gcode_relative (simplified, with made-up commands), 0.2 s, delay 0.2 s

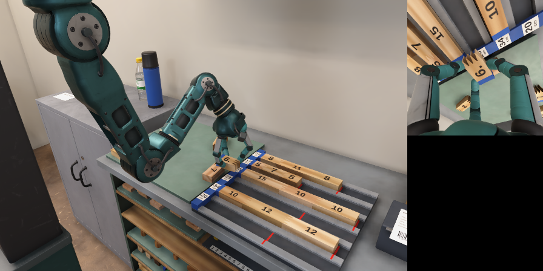R 436 -81 90, 1 1 -100, -49 87 0, 44, tips 0 -30 151, 28 16 152, -24 14 152. Base. Camera -180 -561 579, 64 61 -46, 67 -74 -5

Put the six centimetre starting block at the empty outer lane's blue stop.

G91 G1 X-41.5 Y-19.3 Z-4.3 A-0.1 B0.1 C0.8 S28.8
M100 (middle) 1.0 1.0 -0.2
